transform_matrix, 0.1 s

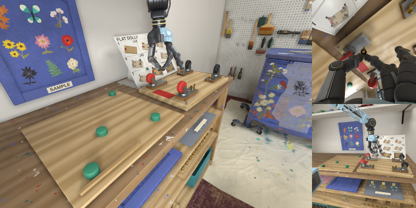R 676 -355 130, -3 -5 -100, -81 -59 6, 0, tips 0 -13 175, 30 95 176, 0 8 178, -30 95 176. Base. Camera 357 304 321, 42 -77 -48, -89 -46 -4
matrix: 0.587 -0.809 -0.029 0.676 -0.809 -0.585 -0.054 -0.355 0.027 0.055 -0.998 0.130; gripper: 0.000; thumb: 0.000 -0.013 0.175; index: 0.030 0.095 0.176; middle: 0.000 0.008 0.178; ring: -0.030 0.095 0.176
base: 0.000 0.000 0.000

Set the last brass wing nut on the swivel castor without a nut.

matrix: 0.414 -0.910 -0.036 0.682 -0.910 -0.411 -0.060 -0.365 0.040 0.057 -0.998 0.107; thumb: 0.000 -0.003 0.171; middle: 0.000 -0.007 0.170
